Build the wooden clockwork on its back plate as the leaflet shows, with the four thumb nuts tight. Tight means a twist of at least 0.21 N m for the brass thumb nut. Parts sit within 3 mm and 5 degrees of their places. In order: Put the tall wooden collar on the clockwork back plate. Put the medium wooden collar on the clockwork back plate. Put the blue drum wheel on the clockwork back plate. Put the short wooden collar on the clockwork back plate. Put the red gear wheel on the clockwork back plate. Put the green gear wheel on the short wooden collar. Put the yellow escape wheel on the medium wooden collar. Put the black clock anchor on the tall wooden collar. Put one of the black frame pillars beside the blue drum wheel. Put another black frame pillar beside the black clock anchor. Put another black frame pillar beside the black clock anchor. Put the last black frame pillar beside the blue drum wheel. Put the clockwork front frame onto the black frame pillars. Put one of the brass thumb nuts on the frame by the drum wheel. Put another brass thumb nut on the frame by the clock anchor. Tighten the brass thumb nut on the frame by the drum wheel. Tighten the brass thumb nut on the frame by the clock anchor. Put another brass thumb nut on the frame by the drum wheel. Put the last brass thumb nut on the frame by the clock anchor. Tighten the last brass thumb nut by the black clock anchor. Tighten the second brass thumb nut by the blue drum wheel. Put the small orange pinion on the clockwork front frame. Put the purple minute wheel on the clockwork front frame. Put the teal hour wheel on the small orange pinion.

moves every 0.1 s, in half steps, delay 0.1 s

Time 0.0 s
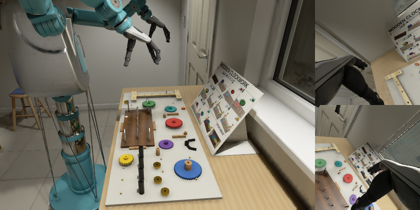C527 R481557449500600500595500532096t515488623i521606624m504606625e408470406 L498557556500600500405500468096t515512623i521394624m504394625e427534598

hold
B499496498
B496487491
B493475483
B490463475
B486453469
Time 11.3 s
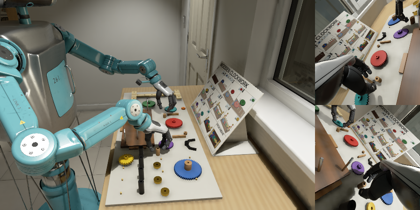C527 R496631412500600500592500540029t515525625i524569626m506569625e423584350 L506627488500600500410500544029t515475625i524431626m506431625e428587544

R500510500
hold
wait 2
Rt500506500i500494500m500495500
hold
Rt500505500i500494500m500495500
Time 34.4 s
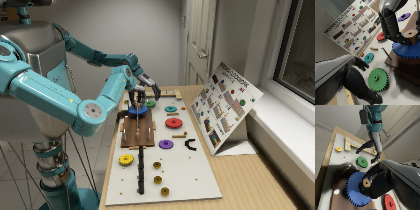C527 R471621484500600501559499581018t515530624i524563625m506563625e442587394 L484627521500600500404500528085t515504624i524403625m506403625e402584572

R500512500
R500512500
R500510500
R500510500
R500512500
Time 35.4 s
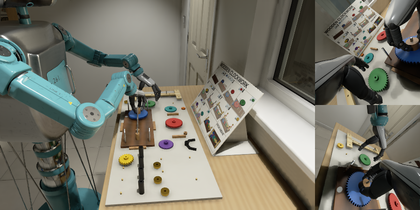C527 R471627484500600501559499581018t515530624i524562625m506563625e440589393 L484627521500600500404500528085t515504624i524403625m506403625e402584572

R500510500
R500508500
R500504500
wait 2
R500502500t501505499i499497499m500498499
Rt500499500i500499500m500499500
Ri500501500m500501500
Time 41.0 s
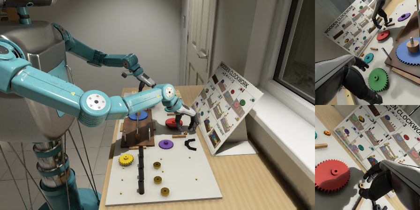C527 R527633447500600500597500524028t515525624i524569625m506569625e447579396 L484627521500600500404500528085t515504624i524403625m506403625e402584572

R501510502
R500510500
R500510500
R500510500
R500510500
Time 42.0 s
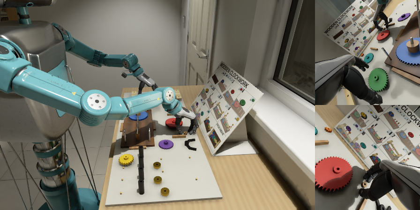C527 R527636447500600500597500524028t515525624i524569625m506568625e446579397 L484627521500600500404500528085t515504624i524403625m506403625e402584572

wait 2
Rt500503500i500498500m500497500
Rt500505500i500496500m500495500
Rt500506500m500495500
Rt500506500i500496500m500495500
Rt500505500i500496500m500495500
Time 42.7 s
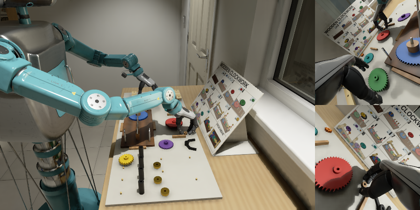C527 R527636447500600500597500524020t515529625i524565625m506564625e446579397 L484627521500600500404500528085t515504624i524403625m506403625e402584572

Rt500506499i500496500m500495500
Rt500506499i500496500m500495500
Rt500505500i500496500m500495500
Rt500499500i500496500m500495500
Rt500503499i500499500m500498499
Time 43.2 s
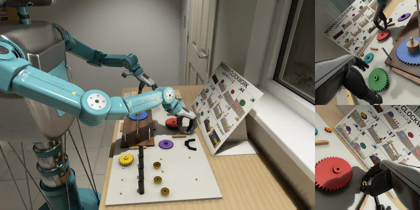C527 R527636447500600500597500524009t515535625i524560625m506557626e446579397 L484627521500600500404500528085t515504624i524403625m506403625e402584572

Rt501509497i499497499m500497498
Rt501516495i499495498m500495497
Rt501516494m500494496
Rt501515495i499493498m500493497
Ri499492497
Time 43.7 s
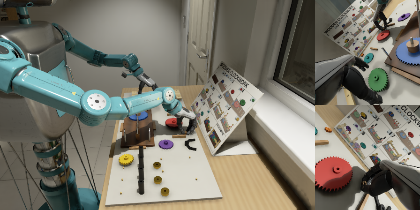C527 R527636447500600500597500524006t516537624i524559625m507556625e446579397 L484627521500600500404500528085t515504624i524403625m506403625e402584572

hold
Rm499492496
hold
hold
hold
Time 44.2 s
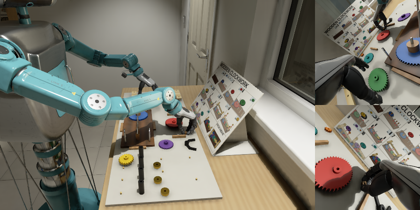C527 R527636447500600500597500524006t516536624i525558625m506556625e446579397 L484627521500600500404500528085t515504624i524403625m506403625e402584572

R500498500
R500494500
R500486500
R499474498
R493464500500498500500
R474458504500492500500
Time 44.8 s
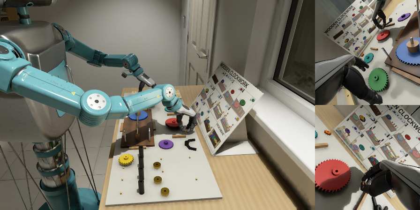C527 R527632447500600500597500524006t516536624i525558625m506556625e447579396 L484627521500600500404500528085t515504624i524403625m506403625e402584572

R451454508500488500500
R431460510501486502500
R418466512501484502500
R412472514500484500500
R410476515498486501500e485510462
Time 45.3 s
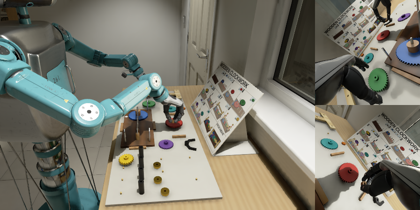C527 R508620451501600500593499537006t516536624i525558625m506556625e443582382 L484627521500600500404500528085t515504624i524403625m506403625e402584572

R407480515500486503500e487508468
R407484515500486503500e486510473
R407488515500486503500
R410492515500484503500
R421498513500484503500
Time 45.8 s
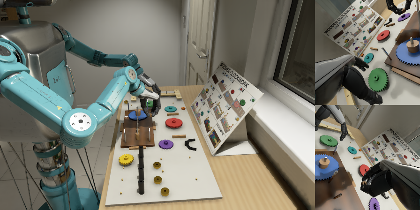C527 R486616454501600500588499547006t516536624i525558625m506556625e440585376 L484627521500600500404500528085t515504624i524403625m506403625e402584572

R435502509500486500500
R457506506500490500500
R475510506500494503500
hold
R497502502
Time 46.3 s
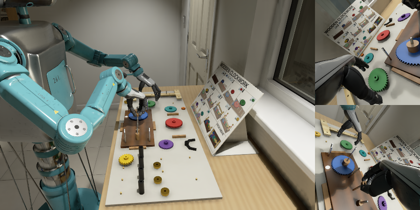C527 R473617457500600500583500556006t516536624i525558625m506556625e436588374 L484627521500600500404500528085t515504624i524403625m506403625e402584572

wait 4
R500502497
R501504494
R499508496
R499508498
R500508500
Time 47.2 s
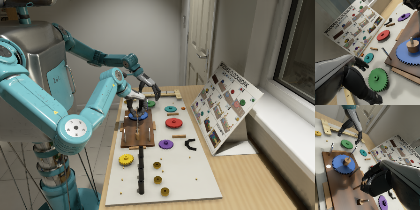C527 R473618456500600500583500556006t516536624i525558625m506556625e436588373 L484627521500600500404500528085t515504624i524403625m506403625e402584572

R500508500
R500508500
R500506500
R500508500
R500512500
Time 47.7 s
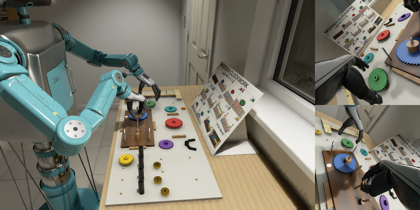C527 R473620456500600500583500556006t516536624i525558625m506556625e435589373 L484627521500600500404500528085t515504624i524403625m506403625e402584572

R500512500
R500512500
R500512500
R500512500
R500512500i498492497m500493497
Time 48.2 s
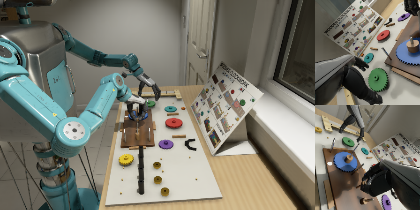C527 R473623456500600500583500556006t516536624i525558625m506556625e434590373 L484627521500600500404500528085t515504624i524403625m506403625e402584572

R500512500
R500510500
R500510500
R498512501
R498512501
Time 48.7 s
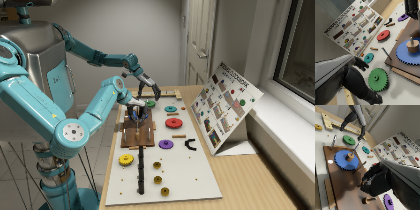C527 R473626456500600500583500556006t516536624i524558625m507556625e433591373 L484627521500600500404500528085t515504624i524403625m506403625e402584572

R500512500
R500512500
R500512500
R498510501
R498510501
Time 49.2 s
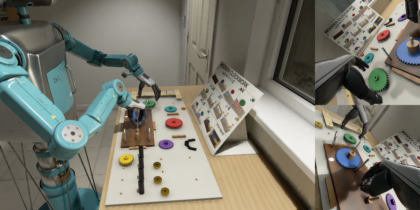C527 R473629456500600500583500556006t516536624i524558625m507556625e432592373 L484627521500600500404500528085t515504624i524403625m506403625e402584572

R500512500
R500512500e500498497
R500512500
R500510500
R500508500t502515495m499493497
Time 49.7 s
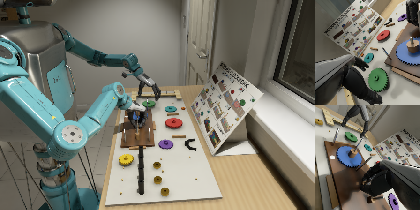C527 R473633456500600500583500556006t516536624i524558625m507556625e431593373 L484627521500600500404500528085t515504624i524403625m506403625e402584572

hold
R500500500
hold
hold
hold
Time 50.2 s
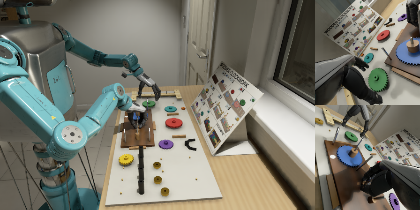C527 R473633456500600500583500556006t516536624i524558625m507556625e431593373 L484627521500600500404500528085t515504624i524403625m506403625e402584572

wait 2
Rt501511497i498495499m499495498
Rt500503499i499498499m500499499
Rt500499500i500501500m500501500
Rt500499500m500502500
Rt500498500i500502500m500502500
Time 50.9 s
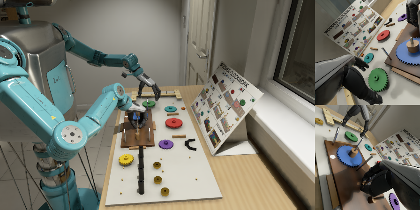C527 R473633456500600500583500556009t516535624i524560625m506557625e431593373 L484627521500600500404500528085t515504624i524403625m506403625e402584572

Rt500498500i500502500m500502500
Rt500493500i500506500m500508500
Rt500486500i500512500m500513500
Rt499479499i500516500m500517500
Rt499474498i500517500m500517500
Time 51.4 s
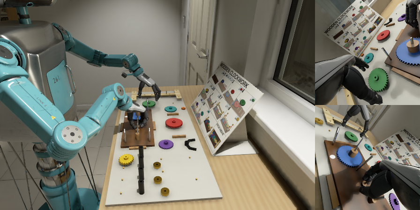C527 R473633456500600500583500556029t516525624i524570625m506568625e431593373 L484627521500600500404500528085t515504624i524403625m506403625e402584572

Rt500480499i500517500m500520500
Rt500485500i500518500m500524499
Rt500488501i499518500m500527498
Ri499513500m500524497
Rt500494501i500505500m500506500
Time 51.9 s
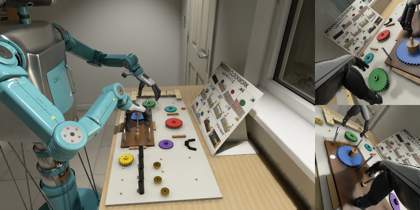C527 R473633456500600500583500556084t515498624i524596626m506599625e431593373 L484627521500600500404500528085t515504624i524403625m506403625e402584572

Rm500495501
Ri500499500m500492502
hold
hold
Rm500499500
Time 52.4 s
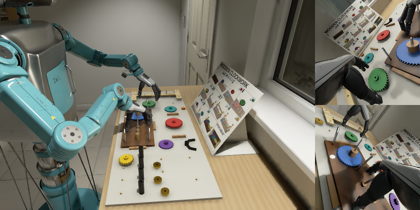C527 R473633456500600500583500556094t515493624i524601626m506602625e431593373 L484627521500600500404500528085t515504624i524403625m506403625e402584572

R497498500
R497490500
R502476499
R506458501
R512444503500498500500
R532436507500494500500
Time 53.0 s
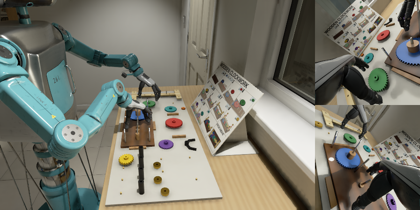C527 R474626456500600500583500556094t515492624i524601626m506602625e434590373 L484627521500600500404500528085t515504624i524403625m506403625e402584572

R554438510500492500500
R574460514500490500500
R588482516500490500500
R592502518500492500500
R590516516502492499500
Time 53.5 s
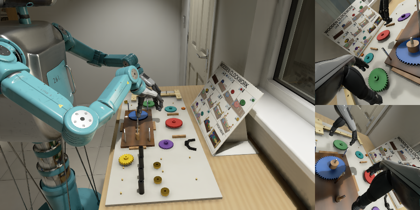C527 R489616459499600500579501562094t515492624i524601626m506602625e442583378 L484627521500600500404500528085t515504624i524403625m506403625e402584572

R589528515500492497500
R584534514500492497500
R571538513500492497500
R553536509500492497500
R533528506
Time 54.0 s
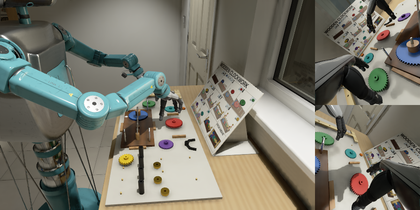C527 R512623463499600500574500568094t515492624i524601626m506602625e447578392 L484627521500600500404500528085t515504624i524403625m506403625e402584572

R518520502
R507512500500500500500
hold
hold
hold
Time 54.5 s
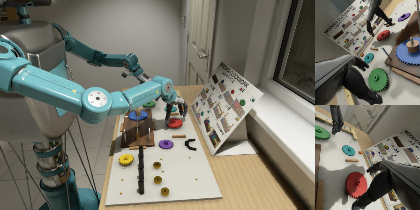C527 R517627463500600500572500569094t515492624i524601626m506602625e447577397 L484627521500600500404500528085t515504624i524403625m506403625e402584572

hold
R499506506
R497514510
R494520512
R494524512
R497522510
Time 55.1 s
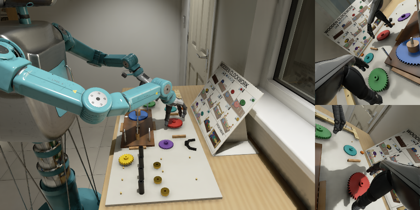C527 R516630465500600500572500569094t515492624i524601626m506602625e447578398 L484627521500600500404500528085t515504624i524403625m506403625e402584572

R498518504
R498514501
R500508500
R500504500
hold
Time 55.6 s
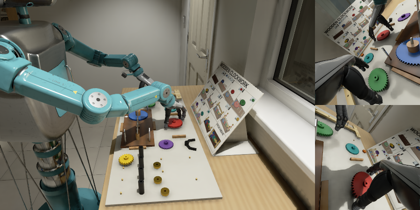C527 R516634466500600500572500569094t515492624i524601626m506602625e446579400 L484627521500600500404500528085t515504624i524403625m506403625e402584572

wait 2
Rt500504500i500495500m500495500
hold
Rt500504500m500495500
Rt500504500i500496500m500495500
Rt500504500i500496500m500495500
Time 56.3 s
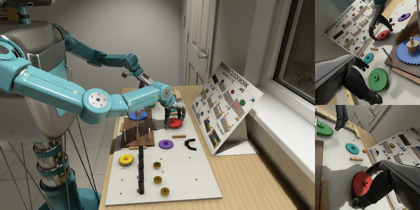C527 R516634466500600500572500569082t515498625i524595626m506595625e446579400 L484627521500600500404500528085t515504624i524403625m506403625e402584572

Rt500504500i500496500m500495500
Rt500503500i500496500m500495500
Rt500503500i500496500m500495500
Rt500499500i500496500m500500501
Rt500508500i500498500m500497500
Rt500517500i500494500m500493499
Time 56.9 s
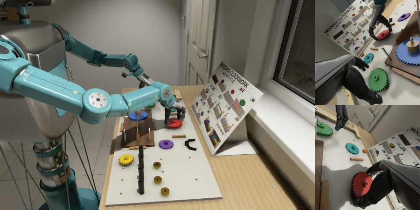C527 R516634466500600500572500569075t515500624i524590625m506590625e446579400 L484627521500600500404500528085t515504624i524403625m506403625e402584572

Rt501525499i499491500m500489498
Ri499490501m500489499
Rt501524499i499488500m500486499
Ri499487500
hold
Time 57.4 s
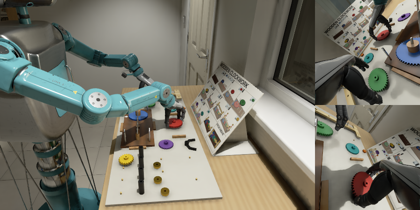C527 R516634466500600500572500569072t516503624i524590626m506590625e446579400 L484627521500600500404500528085t515504624i524403625m506403625e402584572

hold
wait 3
R500496500
R500490500
R500478500
R500466500e508484487
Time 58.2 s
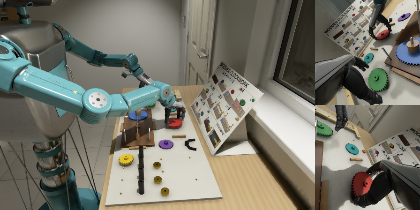C527 R516633466500600500572500569071t516503625i524589626m506589626e446579400 L484627521500600500404500528085t515504624i524403625m506403625e402584572

R491452501500504500500
R477436502500512500500
R454432501500518500500
R432434502500524500500
R415444505500528500500
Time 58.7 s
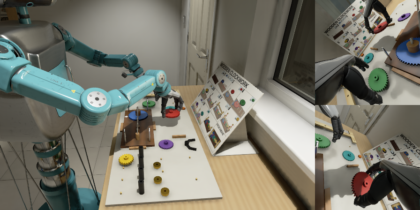C527 R508618466501600500579499562071t516503625i524589626m506589626e447577391 L484627521500600500404500528085t515504624i524403625m506403625e402584572

R404454507500528503500
R400466508500528503500
R397476507498530501500e490516507
R406486506498530501500e492516516
R427496505500528503500
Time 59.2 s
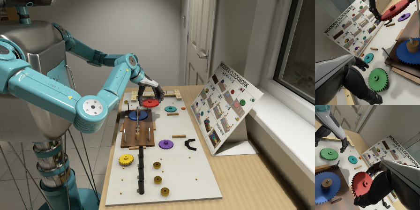C527 R483607468501600500593499538071t516503625i524589626m506589626e444582391 L484627521500600500404500528085t515504624i524403625m506403625e402584572

R449504505500522503500
R468510503498514501500
R482510503
hold
hold
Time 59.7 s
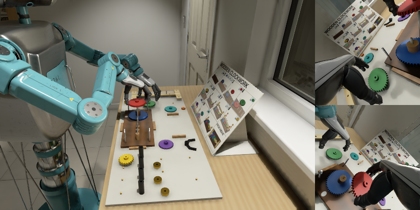C527 R472608469501600500597499524071t516503625i524589626m506589626e443585394 L484627521500600500404500528085t515504624i524403625m506403625e402584572

R500500500
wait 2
L499502498
R500502500 L500506497
R500506500 L501508494
R500510500 L500508493
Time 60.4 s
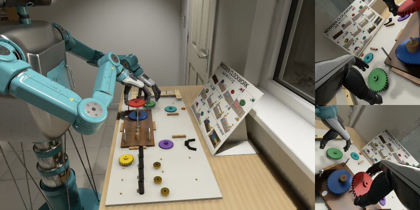C527 R472609469500600500597500525071t516503625i524589626m506589626e443585394 L484628520500600500404500528085t515504624i524403625m506403625e402585572

R500510500 L500508493
R500508500 L501508494
R500506500 L501508494
R499506498 L499508496
R499508498 L499508496
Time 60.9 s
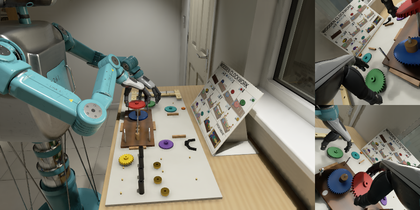C527 R472611469500600500597500524071t516503625i524589626m506589626e442586394 L484630519500600500404500528085t515504624i524403625m506403625e403586570

R498510501 L499510496
R498512501 L500510497
R498512501 L499510498
R500512500 L500510500
R498512501 L500510500
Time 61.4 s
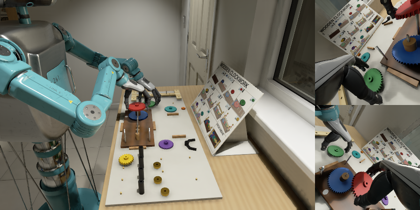C527 R472614469500600500597500524071t515503625i524589626m506589626e441587393 L484633518500600500404500528085t515504624i524403625m506403625e402587569

R497512500 L500508500
R499512498
R500510500
R500510500
R500512500
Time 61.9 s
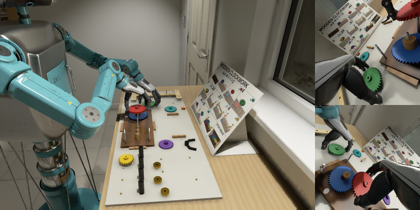C527 R472617469500600500597500525071t515503625i524589626m506589626e440588393 L484634518500600500404500528085t515504624i524403625m506403625e402588569

R500512500
R500512500
R500510500
R500510500
R500512500
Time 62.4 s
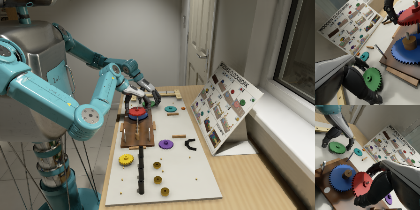C527 R472620469500600500597500525071t515503625i524589626m506589626e439590392 L484634518500600500404500528085t515504624i524403625m506403625e402588569

R500512500
R500510500
R500510500
R500512500
R500512500
